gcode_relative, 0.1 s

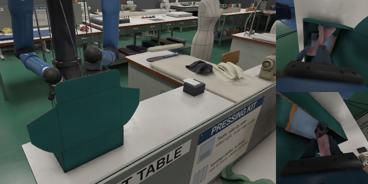R 309 -105 145, 31 40 -87, -79 62 0, 44. L 347 -42 212, 10 -9 -99, 99 1 10, 2. Base. Camera 1174 -414 724, -70 54 -46, 60 80 3

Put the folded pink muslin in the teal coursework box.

T1 G91 G1 X0.6 Y0.1 Z-0.5 A0.0 B0.0 C0.0 S42.6
T2 G91 G1 X0.0 Y0.0 Z0.0 A0.0 B0.0 C0.0 S0.0
